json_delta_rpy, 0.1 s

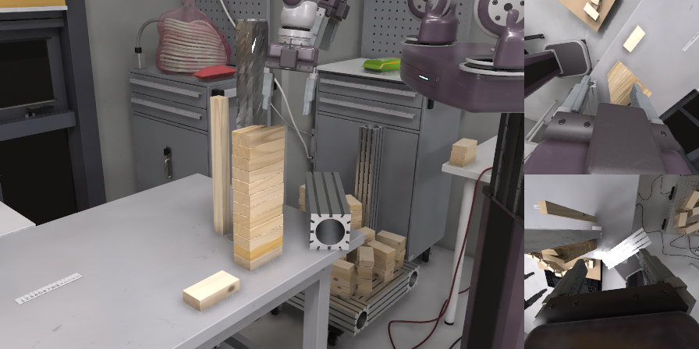R 316 -302 493, 32 7 -95, -49 -84 -22, 94. L 426 58 408, 11 10 -99, 95 -30 8, 74. Camera 518 1125 653, -4 -94 -35, -100 4 0

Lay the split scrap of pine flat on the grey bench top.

{"right": {"position": {"x": -0.1, "y": -0.3, "z": -0.4}}, "left": {"position": {"x": 6.7, "y": -12.4, "z": -5.1}, "rotation": {"roll": 4.6, "pitch": -2.0, "yaw": -4.8}}}
